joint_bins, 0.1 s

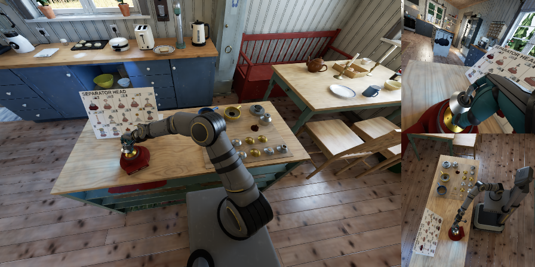R joints -19 51 34 84 16 7 -19, 442 476 126, -18 40 -90, 73 67 15, 36, tips 12 5 105, 13 71 106, 5 37 59. Torso joints 560. Base. Head -8 52. Camera 14 149 725, 61 -9 -79, -15 -99 0

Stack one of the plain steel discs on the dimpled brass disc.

128 129 128 128 128 128 128 106 128 128 128 128 128 128 128 128 128 128 128 128 128 128 128
